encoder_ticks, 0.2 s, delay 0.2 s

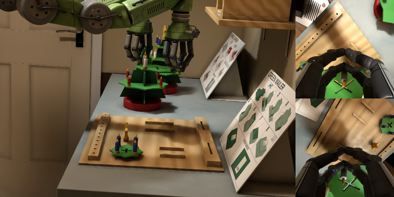R joints -2 15 53 45 117 150 -76, 590 -180 257, 0 -1 -100, -96 -28 0, 0, tips 18 -7 146, 18 6 146, -18 5 146, -18 -9 147. L joints -26 6 62 47 115 154 -12, 512 -12 255, -1 0 -100, 89 45 0, 0, tips 18 7 146, 18 -6 146, -18 -7 147, -18 6 147. Torso joints 826. Base. Camera -84 -1636 578, 35 90 -26, 93 -35 6
2020,2220,2653,2565,3381,3756,1182,0,18,-7,146,18,6,146,-18,5,146,-18,-9,147,1752,2113,2749,2587,3355,3797,1908,0,18,7,146,18,-6,146,-18,-7,147,-18,6,147,826,0,0,2048

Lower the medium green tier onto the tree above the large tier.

2018,2219,2654,2564,3384,3761,1179,0,18,-5,144,18,2,144,-18,2,145,-18,-1,144,1751,2115,2746,2592,3360,3796,1912,0,18,4,145,18,-3,145,-18,-1,144,-18,1,145,826,0,13,2048
